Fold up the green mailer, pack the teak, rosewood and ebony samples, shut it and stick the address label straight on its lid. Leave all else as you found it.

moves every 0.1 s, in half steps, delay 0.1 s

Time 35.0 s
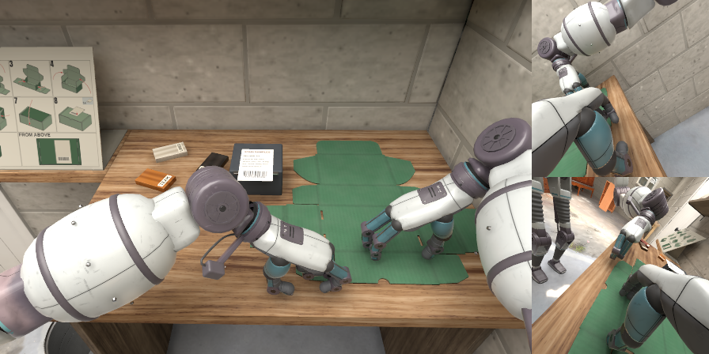C540 R562632354500600501400500503080t521510653i528610655m506612654e562584251 L515636335514599500401514503025t525474634i525411635m508445593e383602288

R507476529t500497500i502500500 L497484570500498500500
R508472564t500497500 L502490584
R505486587t500497500i500501500 L506512572
R501518568499498498500 L508532542
R501532539 L507536515
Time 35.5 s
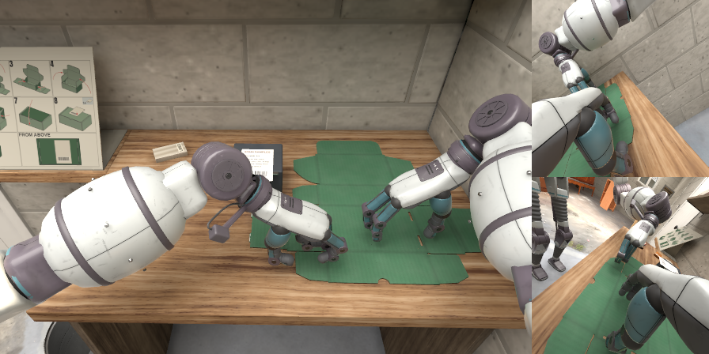C540 R563628368503600500400503502084t521506653i530610654m506611654e559574267 L516635352514599499401514502025t524474634i525411635m508445593e389596296

R501540513 L505524497
R501538502
R501534497m500500501 L502512496
hold
hold
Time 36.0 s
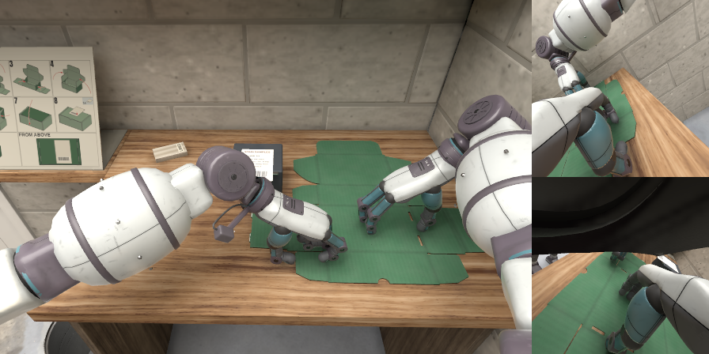C540 R563632371501600501400501501085t521505653i530610654m505611654e557571271 L516637352514599500401514502025t524474633i525411635m508445593e390596295

Ri500500501
Rt500501500
L510510501
Rm501501501 L519508500
Rt501501500i500501500 L524506501501500497500
